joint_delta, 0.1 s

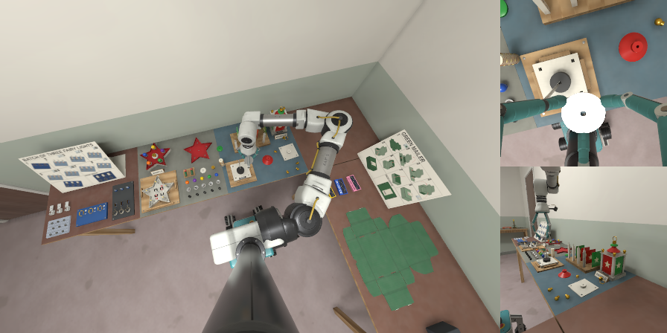R joints 102 45 -105 114 -86 81 23, 418 -122 228, 0 -1 -100, -71 -71 0, 48, tips 0 -30 199, 26 15 199, -27 16 199. Torso joints 423. Base. Camera 38 -24 1142, 35 -10 -93, -28 -96 0

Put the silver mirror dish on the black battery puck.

R514429530450538524489485t500516497i480488494m520487494 B500500500
